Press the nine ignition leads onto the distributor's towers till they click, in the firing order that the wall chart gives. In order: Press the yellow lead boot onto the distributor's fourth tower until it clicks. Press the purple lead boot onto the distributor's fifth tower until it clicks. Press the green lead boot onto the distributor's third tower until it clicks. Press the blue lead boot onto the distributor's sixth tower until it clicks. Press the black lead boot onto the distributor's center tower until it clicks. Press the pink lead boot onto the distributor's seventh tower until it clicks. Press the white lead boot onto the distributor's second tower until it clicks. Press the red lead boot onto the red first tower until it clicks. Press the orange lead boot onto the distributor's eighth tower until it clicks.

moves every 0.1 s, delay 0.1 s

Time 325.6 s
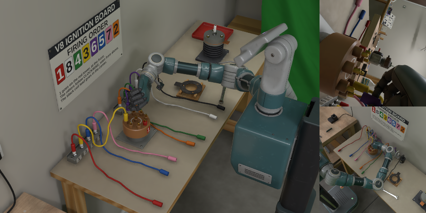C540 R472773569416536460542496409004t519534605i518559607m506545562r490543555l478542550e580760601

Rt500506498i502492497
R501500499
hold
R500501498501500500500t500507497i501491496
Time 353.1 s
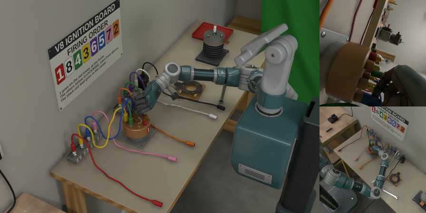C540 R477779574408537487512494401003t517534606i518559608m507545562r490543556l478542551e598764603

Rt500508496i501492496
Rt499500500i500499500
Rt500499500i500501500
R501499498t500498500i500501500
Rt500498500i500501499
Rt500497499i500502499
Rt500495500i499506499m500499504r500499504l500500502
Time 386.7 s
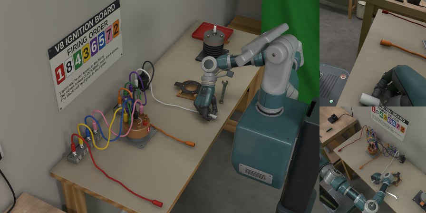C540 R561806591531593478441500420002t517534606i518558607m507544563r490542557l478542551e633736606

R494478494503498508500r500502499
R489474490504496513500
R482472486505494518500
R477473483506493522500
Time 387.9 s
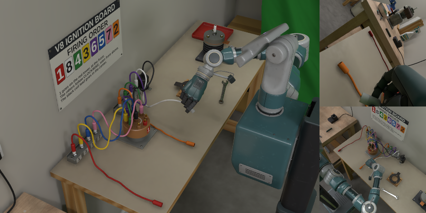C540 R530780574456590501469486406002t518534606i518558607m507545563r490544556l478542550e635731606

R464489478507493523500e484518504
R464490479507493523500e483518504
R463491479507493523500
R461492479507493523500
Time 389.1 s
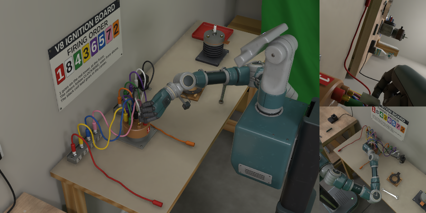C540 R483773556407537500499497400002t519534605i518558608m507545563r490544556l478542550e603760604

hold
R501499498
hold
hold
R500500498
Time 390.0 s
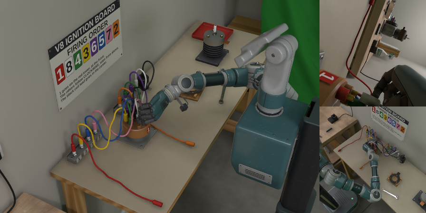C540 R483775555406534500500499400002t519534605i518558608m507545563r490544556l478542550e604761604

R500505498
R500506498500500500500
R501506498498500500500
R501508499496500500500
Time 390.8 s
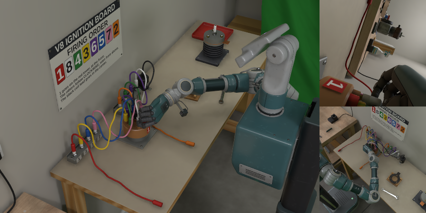C540 R483778555406533497499490401002t515535605i520559607m507545563r490544556l478542550e605767601

R500514499495499499500
R500511500495499499500
R500506499503500499500
R500502498511500499500e498484509
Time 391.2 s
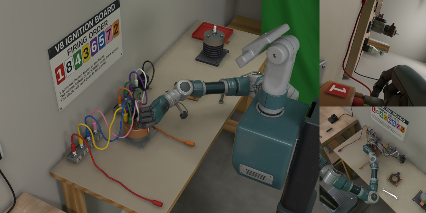C540 R483779555406533496499486401001t512535604i520559607m507545563r490544556l478542550e606769600

R500501498510500500500
R500502499
hold
hold
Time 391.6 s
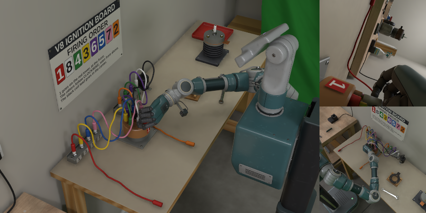C540 R483779555406533499499494400002t514535605i520559607m507545563r490544556l478542550e605765602

R500505500497499495500
R499508500493498492500
R500511500492498493500
R500514500493499496500
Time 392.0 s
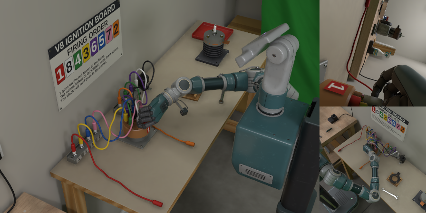C540 R483779555408539494500487401001t513535605i520559607m507545563r490544556l478542550e604765602

R500516500494500498500
R499518500495500499500
R499518500497499499500
R499520500498499498500
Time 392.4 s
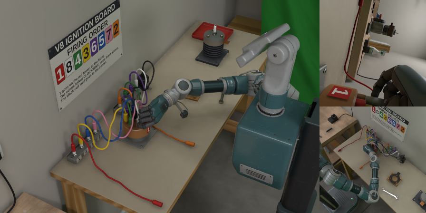C540 R483782555408539492500480402001t511536604i520559607m507545563r490544556l478542550e604769600

R499516500496499499500
R499514500494499499500
R499512500494499499500e502508495
R499512500495499498500e501507496
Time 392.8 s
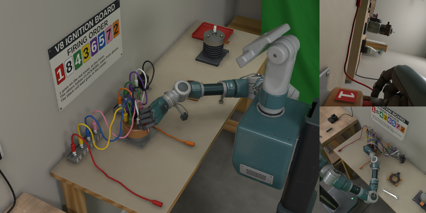C540 R483783555409539490500474403000t509537604i520559608m507545563r490544556l478542550e605771599

R499512500500499499500e501505497
R499512499504499500500e500502499
R499512499507499501500t510514493i502482490
R499510499508499500500
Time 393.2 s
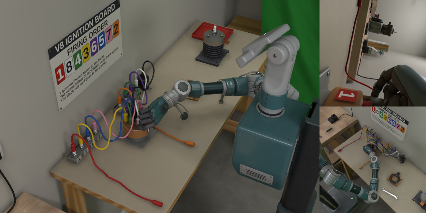C540 R483783555409540492499479402001t510537604i519559608m507545563r490544556l478542550e604769600

R499504499507499500500
R499497499504499500500
R499496499502499500500
hold
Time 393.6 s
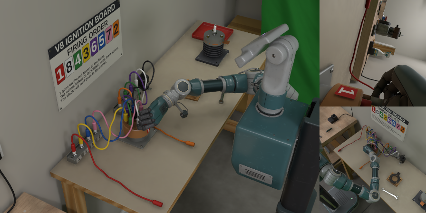C540 R483783555409541494500486401001t514536605i518559608m507545563r490544556l478542550e604766602

hold
hold
R500498499502500500500
R500497499504500500500
Rt503515492
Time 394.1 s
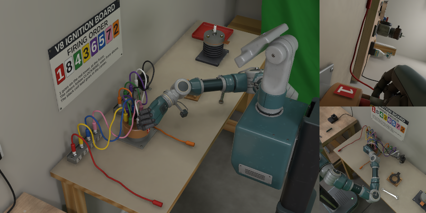C540 R483782555409541495500489401002t515535605i518558608m507545563r490544556l478542550e604765602

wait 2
R500499499t501508496i502491495
R500500499t501500500i500499500
R501500499t500499500i500501500
R503500499500500500500t500498500
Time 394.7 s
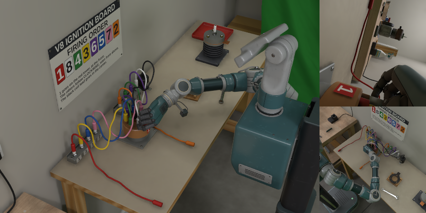C540 R483782555409540496500490401003t516535606i519560609m507545563r490544556l478542550e604765602

R508498498t500497500i500501499
R513494496500500499500t500497500i499501499
R518491490499501496500t501495501i499506499m500499504r500498504l501499503
R519491483499501491500i499505500m500498507l500499503e506476511
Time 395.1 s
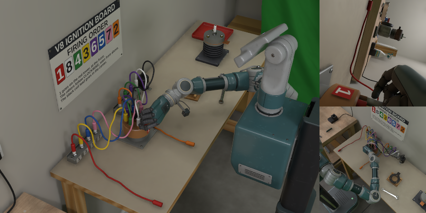C540 R487781555409541496500490401007t515531606i518562608m507545563r490543556l478542550e607762604

R517492474497503483500m500499507r500498507l501498506e493468514
R513493469496504477500t501500500m500500506r500499504l500499503e482472512
R509496465495505473500t501500500r500500503
R506498465495505472500m499500503r500500502l500500502
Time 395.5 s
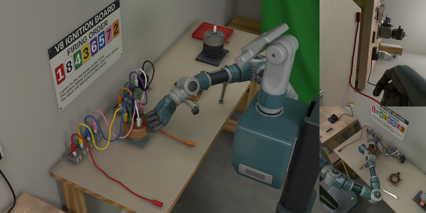C540 R493778545422562497492486401012t517528606i517566608m507543572r490541563l478540556e601752608

R504500464495506472500
R503502464495506472500r500500502
R502504463495506473500l500500502
R501506462495506473500r500499501
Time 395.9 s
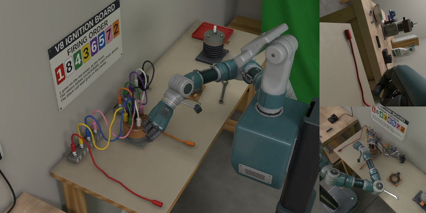C540 R496780531452588497479485403012t517528606i517566608m506543574r490541565l478540558e582752605

R500507460495505473500r500499501
R499509459495505473500l501499501
R498511459496505474500
R498514458496505474500e459504474
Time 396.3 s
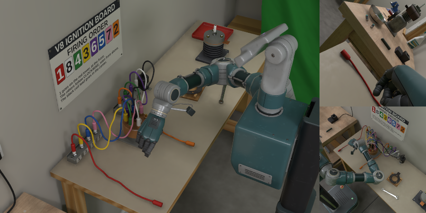C540 R497784514488599493467489406012t517528606i517566608m506543574r490540566l479539560e562753597

R498517455495505475500e462506471
R498520454495505476500
R498523455496504479500
R498524459497504483500
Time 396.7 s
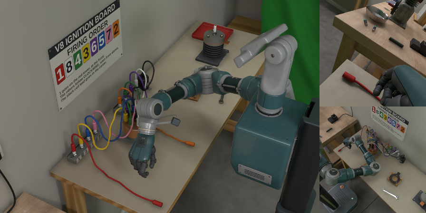C540 R497791496523596486458497409012t517528606i517566608m506543574r490540566l479539560e547757583

R499521467499502490500
R500516476
R500509487
R500504495500501501500
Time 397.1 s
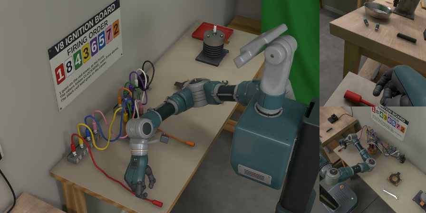C540 R497799484535593484456501410012t517528606i517566608m506543574r490540566l479539560e542761575

R501500499
hold
R501500499
R505502496
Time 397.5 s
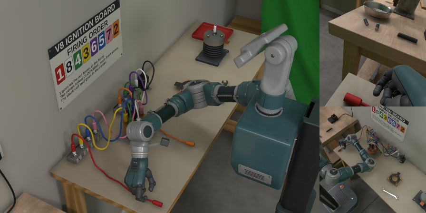C540 R497799484534593484455501411012t517528606i517566608m506543574r490540566l479539560e543761575

R509505494499500500500
R512507493
R513509493
R512511493
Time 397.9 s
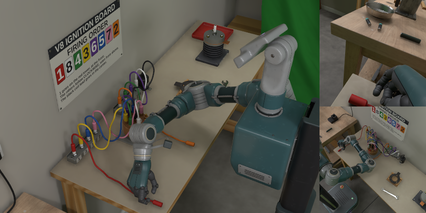C540 R500801482534593483455500411012t517528606i517566608m506543574r490540566l479539560e544764576

R510512494
R506511496
R503509497500500501500
R501506498
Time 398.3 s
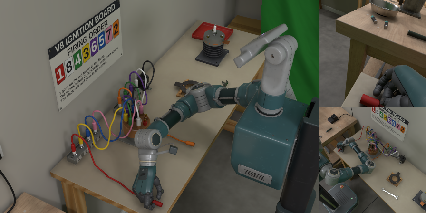C540 R504806480534593483455500411012t517528606i517566608m506543574r490540566l479539560e546766575

hold
hold
hold
R500499499t500505500i501495500
hold
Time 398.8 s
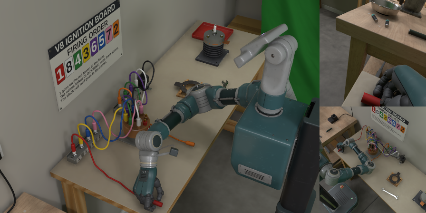C540 R504807480533593483455500411010t517529606i518565608m506543574r490540566l479539560e546767575

R500498499i500494500
Ri500494500
R501499499t500501500i500494499
Rt501500499i501497498l500500499
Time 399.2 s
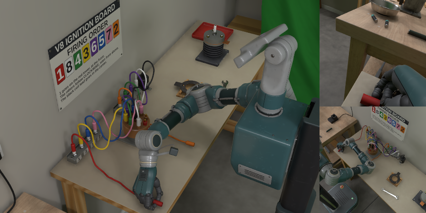C540 R504806480533593483455500411004t517532607i518559609m506543574r490540566l479539560e546766576

Rt501508495i502492494m500500498r500500498l500500498
Rt502514492i503487491m501500497r500500497l501500497
Rt502515493i503487492m501500497r500500497
Rt502515493i503485492m500500497r500500497l501500497
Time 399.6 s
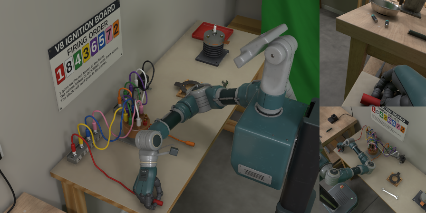C540 R504806480533593483455500411002t518534605i518558607m507543571r491540563l479539557e546766576

Rm500500497r500500497
Rm500500497r500500497l500500498
Rm500500497r500500497l500500498
hold
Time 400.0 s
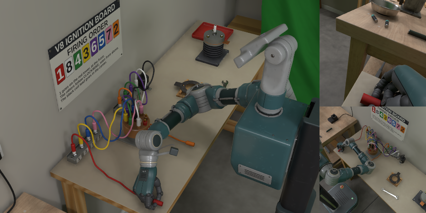C540 R504806480533593483455500411002t518534605i518558607m507543567r491539559l479539554e546766576

Rm500500497r499501498l500501498
hold
R500499499
R501493500500500501500t501515492m500501498r500501499l500501499
R501486502500500503500
R502479509499499508500
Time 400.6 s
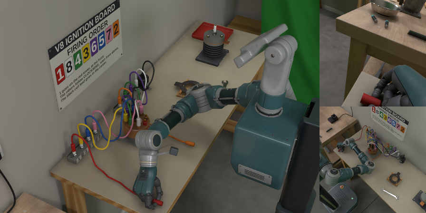C540 R504805480532593483455499411002t518534605i518558607m507544563r490541557l478541552e546765577

R502476516499497514500t502515492i503484491m500501499r500501499l500501499e511487521
R503474525499496519500
R503473532499496523500
R503475537499496525500r499502499
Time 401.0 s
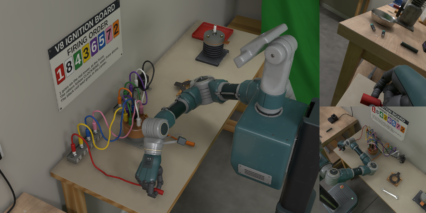C540 R504795488512598482460488409003t518534606i519558608m507545562r490542556l478542551e554760588

R503478538500496525500
R503482539501496524500
R502483539502497524500
R501485540502497524500
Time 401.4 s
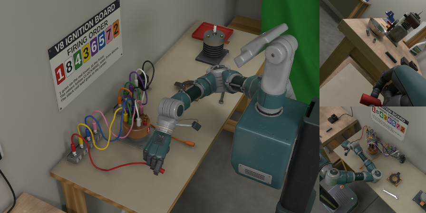C540 R504786505478596482472476407003t518534606i520558608m507545562r489543556l478542551e572757600

R501486540503497523500
R501487541504497523500
R500488541506497523500
R499489541507497523500
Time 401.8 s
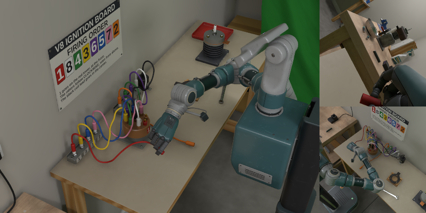C540 R503780522448584485484473405003t518534606i520558608m507545562r489543556l478542551e592753607

R498490541507497523500
R496491542508497523500
R494492542509497523500
R492494541510496522500
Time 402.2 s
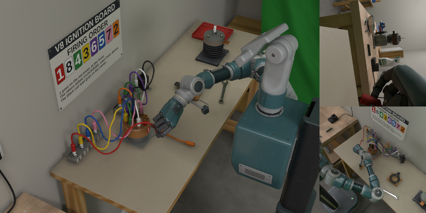C540 R501775541424564490496480402003t518534606i520558608m507545562r489543556l478542551e609749608

R490495539510496522500
R485497535510496519500
R482499529508496516500e500512496
R480501518505497509500e491512497
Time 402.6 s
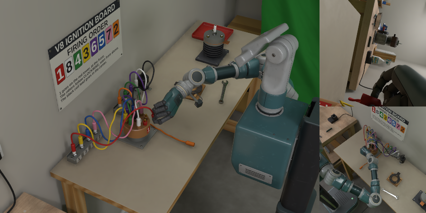C540 R496772557409542492505493400003t518534606i520558608m507545562r489543556l478542551e613753607

R482502508502499504500e487510498
R488501501
hold
hold
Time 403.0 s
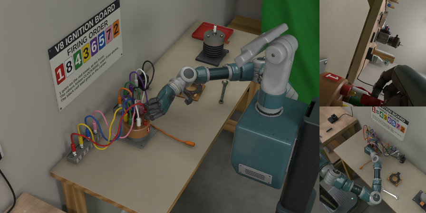C540 R489773561407537491508496400003t517534606i520558608m507545562r489543556l478542551e609756606

hold
hold
R501502498498501503500
R501504498495501507500t503515491
